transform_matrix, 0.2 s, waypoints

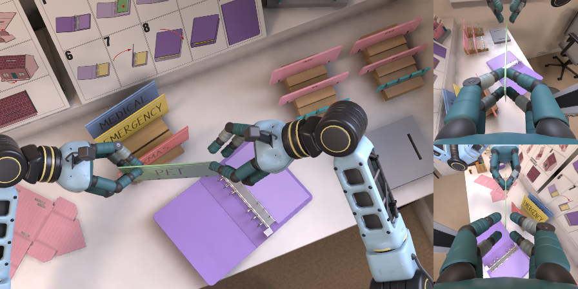R 494 38 291, -17 77 -61, 98 20 -2, 13, tips 19 -14 131, 19 15 131, -19 15 131, -19 -15 131. L 460 196 247, 17 -82 -54, -98 -21 1, 0, tips 19 5 130, 19 -6 131, -19 -6 130, -19 6 130. Base. Camera 241 18 1310, 26 3 -96, 14 -99 1
right matrix: -0.107 0.979 -0.174 0.494 0.599 0.203 0.775 0.038 0.794 -0.021 -0.608 0.291; gripper: 0.013; thumb: 0.019 -0.014 0.131; index: 0.019 0.015 0.131; middle: -0.019 0.015 0.131; ring: -0.019 -0.015 0.131
left matrix: 0.120 -0.978 0.171 0.460 -0.528 -0.209 -0.823 0.196 0.841 0.009 -0.542 0.247; gripper: 0.000; thumb: 0.019 0.005 0.130; index: 0.019 -0.006 0.131; middle: -0.019 -0.006 0.130; ring: -0.019 0.006 0.130
base: 0.000 0.000 0.000

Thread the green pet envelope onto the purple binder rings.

right matrix: -0.125 0.978 -0.166 0.490 0.595 0.208 0.777 0.054 0.794 -0.002 -0.608 0.269; thumb: 0.019 -0.014 0.130
left matrix: 0.120 -0.978 0.171 0.461 -0.528 -0.209 -0.823 0.197 0.841 0.009 -0.541 0.247; thumb: 0.019 -0.016 0.116; index: 0.019 0.027 0.106; middle: -0.019 0.027 0.106; ring: -0.019 -0.026 0.107
base: -0.001 0.001 -0.001
